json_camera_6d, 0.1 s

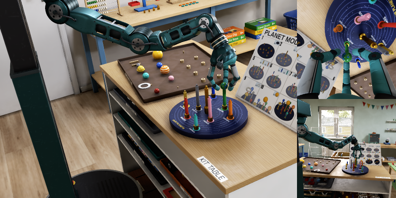R 285 -52 1392, 12 88 46, -67 -27 69, 36, tips 0 -26 153, 23 13 153, -23 13 152. Base. Camera 755, -12 -88 -46
{"arm": {"position": [0.285, -0.052, 1.392], "rotation": [-0.734, 0.393, -0.554, -0.668, -0.270, 0.693], "gripper": 0.036, "thumb": [0.000, -0.026, 0.153], "index": [0.023, 0.013, 0.153], "middle": [-0.023, 0.013, 0.152]}, "base": [0.000, 0.000, 0.000]}

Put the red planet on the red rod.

{"arm": {"position": [0.284, -0.059, 1.388], "rotation": [-0.734, 0.393, -0.554, -0.668, -0.270, 0.693], "gripper": 0.036, "thumb": [0.000, -0.026, 0.153], "index": [0.023, 0.013, 0.153], "middle": [-0.023, 0.013, 0.152]}, "base": [0.000, 0.000, 0.000]}
